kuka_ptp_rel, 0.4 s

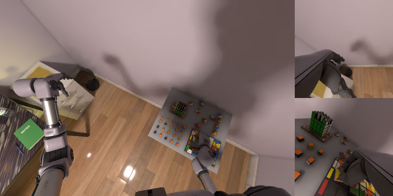R joints -44 10 98 -38 -31 76, 185 -372 53, 3 1 -100, 79 -61 2, 4, tips 15 35 124, 21 54 126, 5 54 125, -12 43 56, -28 40 51. L joints 25 25 93 25 -81 1, 592 425 338, 0 0 -100, -100 0 0, 96, tips 15 12 123, 26 -105 124, 5 -106 125, -16 -106 122, -40 -102 103. Torso joints 719. Base. Camera 215 -8 946, 36 -5 -93, -14 -99 0

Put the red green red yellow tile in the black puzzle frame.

R: PTP_REL {A1 2.70, A2 -3.47, A3 -2.84, A4 -4.90, A5 -6.11, A6 9.98}
R: GRIP(0.0)
